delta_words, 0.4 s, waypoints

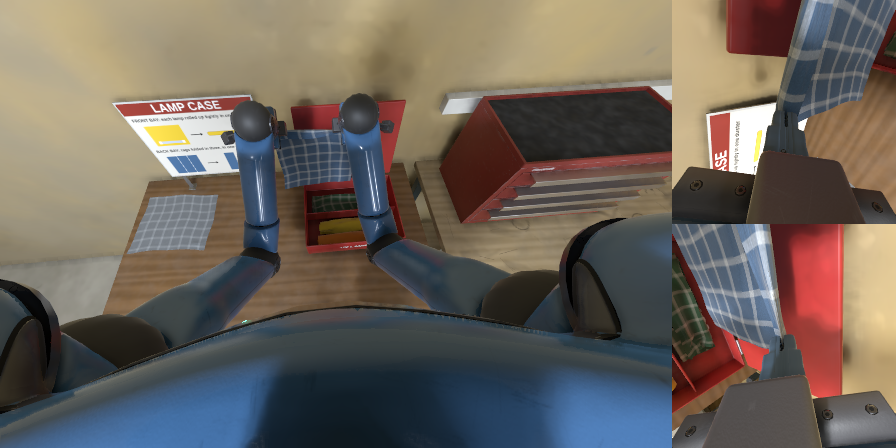R 30 459 548, -7 73 68, -7 -69 72, 2. L -177 458 528, -7 72 69, 8 69 -72, 2. Base. Head -6 63. Camera 834, 0 89 46, 100 0 0

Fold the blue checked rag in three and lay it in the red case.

R right 67 down 5 away 17 tipaway 0 close 1 L right 67 down 6 away 16 tipaway 0 close 1 B500500500
